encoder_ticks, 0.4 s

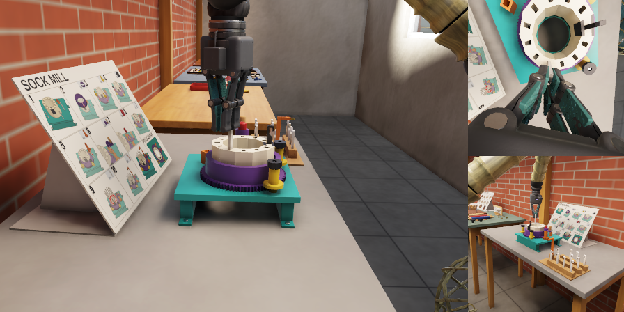R joints 133 16 50 102 -49 -62 -1, 695 34 189, -1 1 -100, -88 48 1, 5. Torso joints 546. Base. Camera 657 751 346, 3 -95 -30, -100 -4 3
3558,2227,2614,3208,1486,1339,2039,5,546,0,0,2048

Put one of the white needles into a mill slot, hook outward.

3544,2219,2598,3216,1473,1368,2047,0,546,0,0,2048
